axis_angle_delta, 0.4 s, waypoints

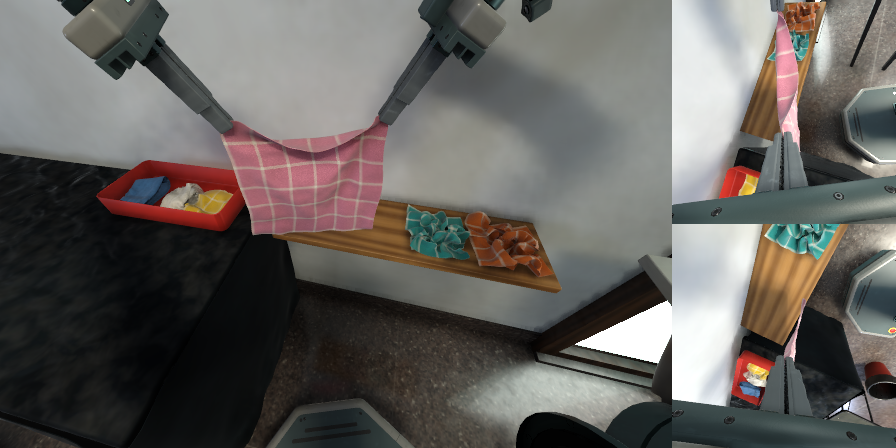R 537 -137 361, 20 43 -88, -98 9 -18, 2. L 536 134 360, 20 -42 -88, -98 -9 -18, 2. Base. Head -6 46. Camera 135 -9 523, 69 -7 -72, -10 -100 0

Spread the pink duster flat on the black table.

right position: 0.0 0.1 0.0; rotation: -0.39 -0.78 0.49 0.1; gripper: 0.0
left position: 0.0 0.0 0.0; gripper: 0.4
base: 0.6 0.4 13.7
